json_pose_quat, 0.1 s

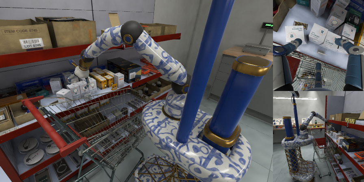R 664 268 968, 56 8 -83, -4 -99 -12, 101, tips 0 -58 146, 51 29 147, -51 29 147. Base. Camera -211 607 1413, 60 -62 -50, -70 -71 5
{"arm": {"position": [0.664, 0.268, 0.968], "rotation": [0.051, -0.955, 0.038, -0.290], "gripper": 0.101, "thumb": [0.000, -0.058, 0.146], "index": [0.051, 0.029, 0.147], "middle": [-0.051, 0.029, 0.147]}, "base": [0.000, 0.000, 0.000]}

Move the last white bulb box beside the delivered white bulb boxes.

{"arm": {"position": [0.664, 0.318, 0.975], "rotation": [0.052, -0.956, 0.007, -0.290]}}
